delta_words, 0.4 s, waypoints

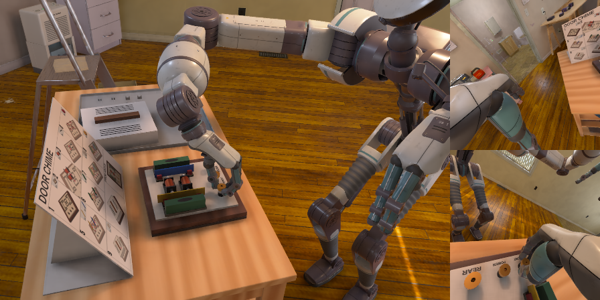R 20 667 791, -1 100 1, 91 1 -42, 12, tips 22 42 153, 34 74 154, 9 76 154. L 325 436 494, -1 100 0, 72 0 70, 119, tips 22 14 152, 30 -130 154, 6 -130 154. Base. Camera 732, 3 57 82, 100 -5 0

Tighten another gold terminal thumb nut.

R right 1 down 2 near 1 cw 33 close 12t504536484i497484494m499483492 L down 1 near 1 tipaway 0 B500500500
